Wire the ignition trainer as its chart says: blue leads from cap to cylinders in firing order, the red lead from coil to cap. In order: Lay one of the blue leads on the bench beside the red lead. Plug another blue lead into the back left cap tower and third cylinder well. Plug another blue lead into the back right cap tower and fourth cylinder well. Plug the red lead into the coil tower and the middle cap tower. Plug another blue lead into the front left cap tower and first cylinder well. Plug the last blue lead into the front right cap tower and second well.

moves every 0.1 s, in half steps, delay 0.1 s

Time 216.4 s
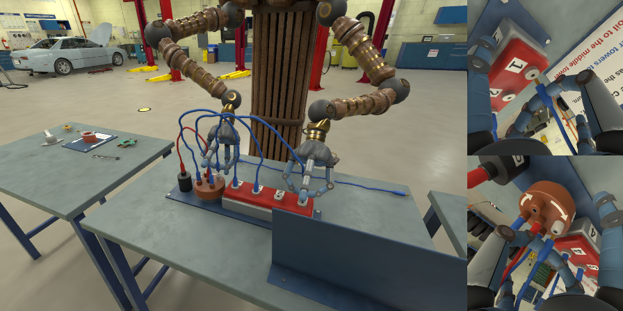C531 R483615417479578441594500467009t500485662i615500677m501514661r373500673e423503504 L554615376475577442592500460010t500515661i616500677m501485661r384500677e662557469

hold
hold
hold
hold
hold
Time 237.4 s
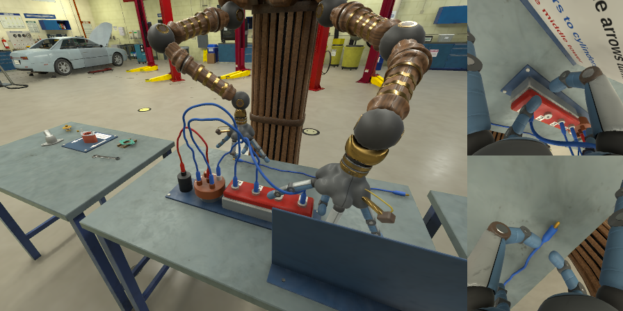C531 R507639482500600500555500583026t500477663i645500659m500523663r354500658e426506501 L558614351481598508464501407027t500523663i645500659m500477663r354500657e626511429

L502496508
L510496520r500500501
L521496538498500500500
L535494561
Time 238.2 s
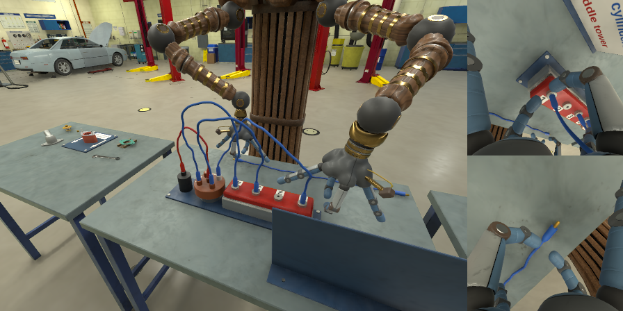C531 R508639483500600500555500584026t500477663i645500659m500523663r354500658e426506501 L569613369481598506464499407027t500523663i645500659m500477663r354501658e650507434

L583502568500498498500r500499499e583494540
L595504558500496498500e583492546
L605506552502496498500e579494550
L609506548502496498500e575496553
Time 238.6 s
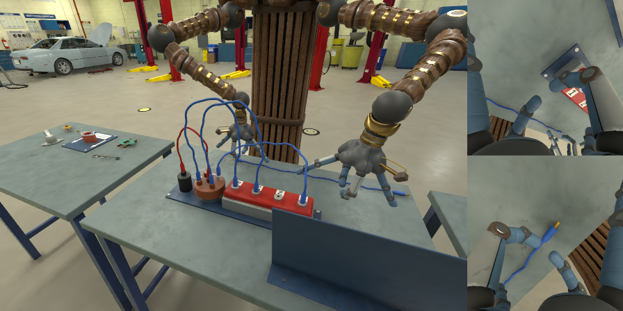C531 R507639482500600500555500583026t500477663i645500659m500523663r354500658e426506501 L589614382482598505466499406027t500523663i645500659m500477663r355500658e670504443

L607506548502496498500r499500500e571494555
L607506548500496498500e567492557
L597506544500496498500e557494553
L569504533502496498500
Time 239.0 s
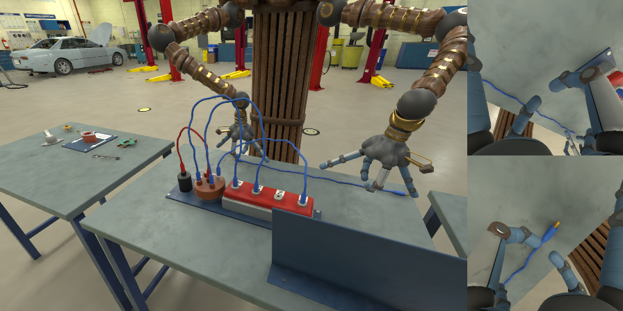C531 R508639482500600500555500584026t500477663i645500659m500523663r354500658e426506501 L613616392483598504469499405027t500523663i645500659m500477663r353500657e688502457

L542502523502498498500
hold
L502498502
L498498502
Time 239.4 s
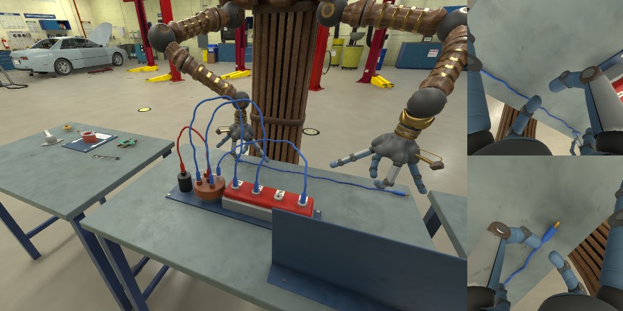C531 R507639483500600500555500583026t500477663i645500659m500523663r354500658e426506501 L621616396483598505471499404027t500523663i645500659m500477663r354500658e695501464

hold
hold
hold
L500496504
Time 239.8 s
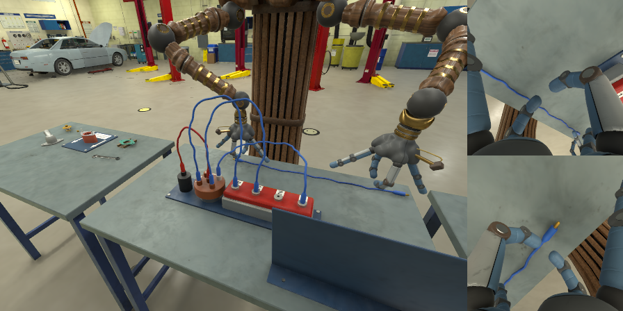C531 R507639482500600500555500584026t500477663i645500659m500523663r354500658e426506501 L621616396483598505471500404027t500523663i645500659m500477663r354500658e695501464

hold
hold
hold
L500498502
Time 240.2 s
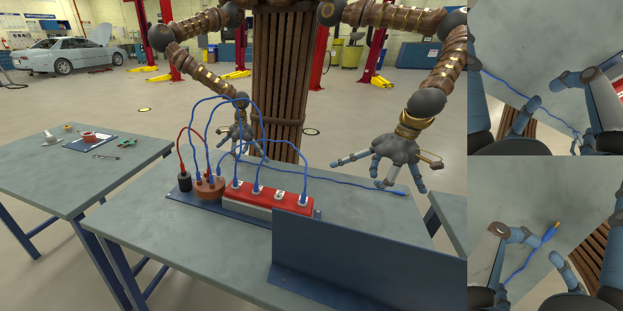C531 R507639482500600500555500584026t500477663i645500659m500523663r354500658e426506501 L621616396483598505470500404027t500523663i645500659m500477663r354500658e695501464

hold
hold
L504500506
L514502510
